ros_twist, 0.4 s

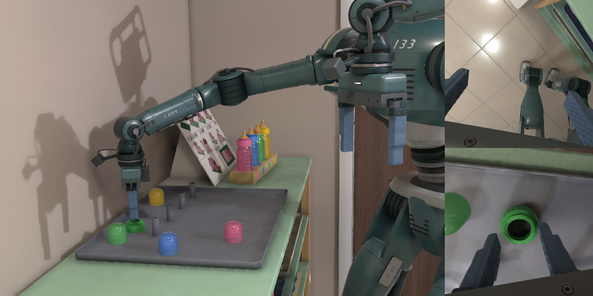R 596 -366 55, 0 0 -100, -28 -96 0, 45. L 367 273 293, 0 0 -100, 0 -100 0, 110. Base. Camera 919 989 468, -38 -91 -19, -92 39 -3

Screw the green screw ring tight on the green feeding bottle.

right_twist: {linear: {x: -0.001, y: -0.001, z: -0.045}, angular: {x: 0.00, y: 0.00, z: 0.00}}
right_gripper: {position: 0.045}
left_twist: {linear: {x: 0.000, y: 0.000, z: 0.000}, angular: {x: 0.00, y: 0.00, z: 0.00}}
left_gripper: {position: 0.110}
cmd_vel: {linear: {x: 0.000, y: 0.000}, angular: {z: 0.000}}
